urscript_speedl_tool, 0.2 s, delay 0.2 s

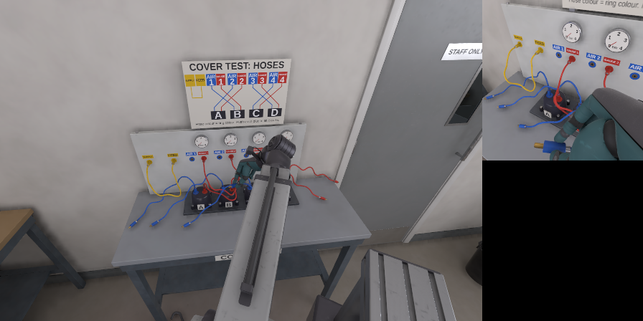R -19 531 605, -49 80 -34, -31 20 93, 0, tips 12 36 122, 17 57 121, 7 32 70, -7 29 63, -17 29 68. Base. Head -64 35. Camera 1696, 0 58 82, 100 0 0

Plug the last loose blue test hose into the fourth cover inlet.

speedl(in_tool([0.000, 0.000, 0.000, 0.00, 0.00, 0.00]), a=5)
rq_move(254)
set_thumb([0.000, 0.000, 0.000])
set_index([0.000, 0.000, 0.000])
set_middle([0.000, 0.000, 0.000])
set_ring([0.000, 0.000, 0.000])
set_little([0.000, 0.000, 0.000])
set_base([0.000, 0.000, 0.00])
set_head([0.00, 0.00])
